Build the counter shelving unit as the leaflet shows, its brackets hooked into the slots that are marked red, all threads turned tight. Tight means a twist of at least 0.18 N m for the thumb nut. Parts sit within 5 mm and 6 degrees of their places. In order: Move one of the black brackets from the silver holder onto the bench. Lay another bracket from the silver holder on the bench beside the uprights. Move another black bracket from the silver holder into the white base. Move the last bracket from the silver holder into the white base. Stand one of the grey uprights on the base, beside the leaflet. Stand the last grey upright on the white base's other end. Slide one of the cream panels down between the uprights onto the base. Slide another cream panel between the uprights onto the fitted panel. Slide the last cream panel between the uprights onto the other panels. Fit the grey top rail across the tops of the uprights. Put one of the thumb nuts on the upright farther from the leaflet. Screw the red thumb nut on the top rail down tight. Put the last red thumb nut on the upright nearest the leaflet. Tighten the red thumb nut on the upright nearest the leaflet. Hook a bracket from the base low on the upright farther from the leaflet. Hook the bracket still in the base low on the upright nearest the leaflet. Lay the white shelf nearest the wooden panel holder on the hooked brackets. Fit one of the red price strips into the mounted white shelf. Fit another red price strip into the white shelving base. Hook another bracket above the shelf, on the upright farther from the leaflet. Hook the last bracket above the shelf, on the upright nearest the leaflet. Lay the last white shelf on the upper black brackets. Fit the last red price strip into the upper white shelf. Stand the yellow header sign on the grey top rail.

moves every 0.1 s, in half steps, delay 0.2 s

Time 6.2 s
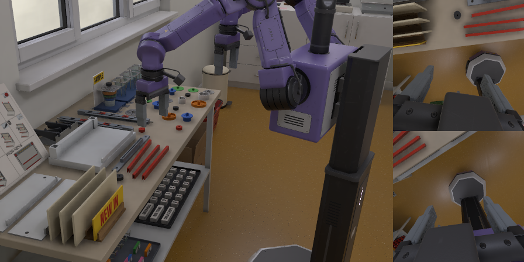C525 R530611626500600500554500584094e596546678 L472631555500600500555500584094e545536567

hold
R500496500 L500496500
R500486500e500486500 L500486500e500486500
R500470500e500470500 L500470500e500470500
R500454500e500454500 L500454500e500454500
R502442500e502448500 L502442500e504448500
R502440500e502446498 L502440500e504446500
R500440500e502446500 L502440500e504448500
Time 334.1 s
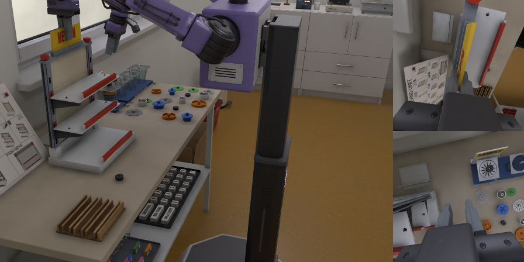C525 R416615691472596509527499596027e504540723 L392586622500600500596500472007e450538562

hold
L500498498
hold
L502498498
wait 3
L500508500498502494500
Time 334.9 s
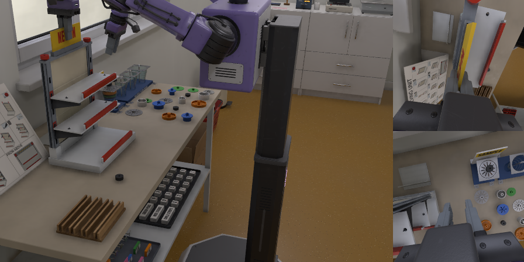C525 R416615691472596509527499596027e504540723 L392586622500600500596500472007e450537561

L500514500496502492500
L500518500496502492500
L500514500498500496500
hold
hold
hold
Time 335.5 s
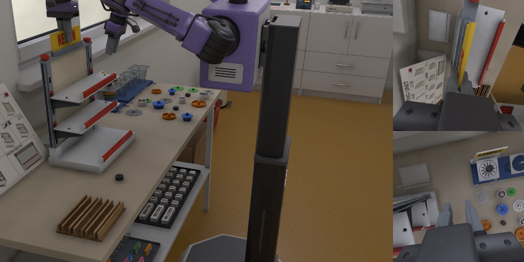C525 R416615692472596509527499596027e504540723 L392589622504600498596496472007e449540564

hold
L500502500500500500522
L502500500
L502498498
L500490498
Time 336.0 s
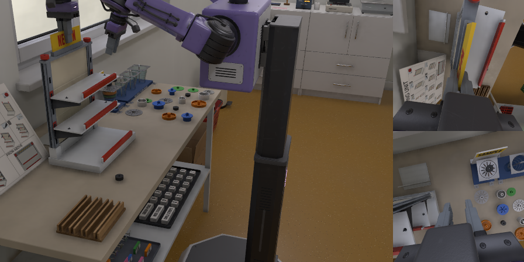C525 R416615692472596509527499596027e504540723 L392589622504600498596496472021e449540564

L500470500
L500448500
L502428502
L506422498
L538432494
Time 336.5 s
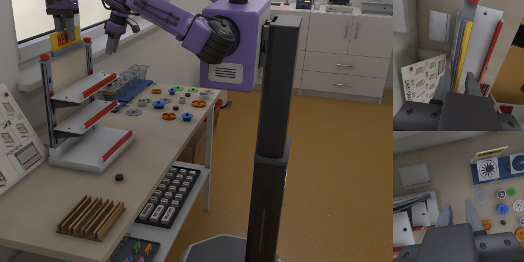C525 R416615691472596509527499596027e504540723 L392585622504600499596496472029e450538565

L574448486e518450436
L600460477
L612466473
L614472473
L610480477
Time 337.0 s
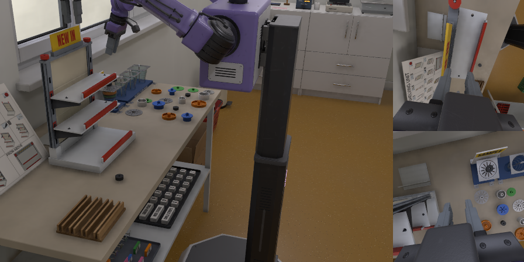C525 R416615692472596508527499596027e504540723 L402571620503600498596496472029e454530558

L578488486e522478452
hold
hold
hold
L500502500
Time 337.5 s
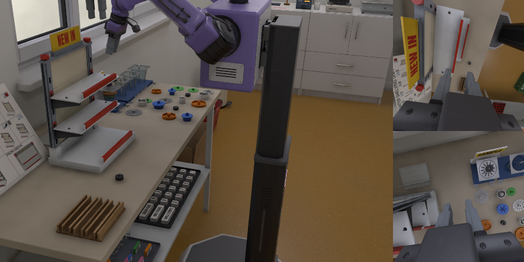C525 R416615691472596509527499596027e504540723 L421567616503600499596497472029e460522544

hold
hold
hold
hold
hold
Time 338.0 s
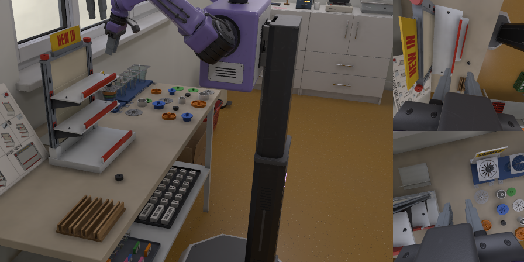C525 R416615691472596509527499596027e504540723 L421567616504600498596496472029e460522544

hold
hold
hold
hold
hold
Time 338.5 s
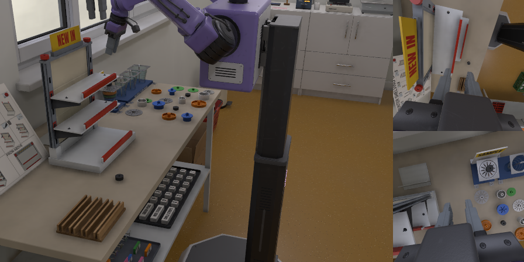C525 R416615691472596509527499596027e504540723 L421567616504600498596496472029e460522544

hold
hold
hold
hold
hold
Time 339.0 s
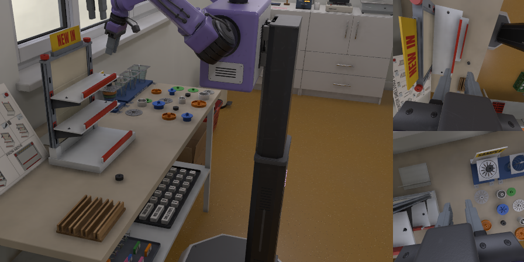C525 R416615691472596509527499596027e504540723 L421567616504600498596496472029e460522544

done
